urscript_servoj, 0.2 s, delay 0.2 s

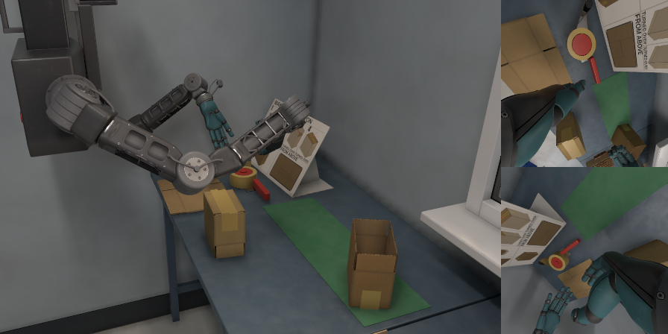R joints 52 23 -29 71 86 -100 104, 595 -91 1115, -27 96 -12, 9 -9 -99, 54, tips 15 13 124, 21 81 125, 4 82 125, -12 82 121. L joints 22 12 -9 108 56 -95 134, 546 72 1084, 27 -96 -10, -3 -11 99, 30, tips 55 -104 75, 26 -144 97, 4 -153 102, -18 -145 98. Torso joints 429. Base. Camera 31 -1438 1652, 34 85 -41, 93 -36 1
servoj([0.9095, 0.3965, -0.5048, 1.2370, 1.5064, -1.7506, 1.8227]) # right
rq_move(113) # right
set_thumb([0.015, 0.013, 0.124]) # right
set_index([0.021, 0.081, 0.125]) # right
set_middle([0.004, 0.082, 0.125]) # right
set_ring([-0.012, 0.082, 0.121]) # right
servoj([0.3762, 0.2113, -0.1543, 1.8912, 0.9797, -1.6526, 2.3326]) # left
rq_move(176) # left
set_thumb([0.055, -0.104, 0.075]) # left
set_index([0.026, -0.144, 0.097]) # left
set_middle([0.004, -0.153, 0.102]) # left
set_ring([-0.018, -0.145, 0.098]) # left
set_torso([0.429])
set_base([0.000, 0.000, 0.0000])

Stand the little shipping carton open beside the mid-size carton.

servoj([0.9120, 0.3938, -0.5056, 1.2327, 1.5062, -1.7503, 1.8209]) # right
servoj([0.3775, 0.2122, -0.1533, 1.8906, 0.9795, -1.6529, 2.3324]) # left
rq_move(177) # left
set_index([0.026, -0.143, 0.097]) # left
set_ring([-0.018, -0.144, 0.098]) # left
set_base([-0.057, 0.000, -0.2223])
